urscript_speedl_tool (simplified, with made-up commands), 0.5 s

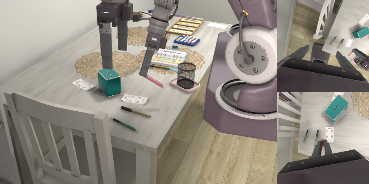R 21 553 1083, -27 94 -21, 4 23 97, 13. L -59 373 832, 0 100 0, 27 0 96, 110. Camera 676, 0 51 86, 100 0 0

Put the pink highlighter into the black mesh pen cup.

right: speedl(in_tool([-0.054, 0.042, -0.083, 0.20, 0.39, -0.55]), a=5)
right: rq_move(255)
left: speedl(in_tool([0.000, 0.001, 0.000, 0.00, 0.00, 0.00]), a=5)
left: rq_move(0)
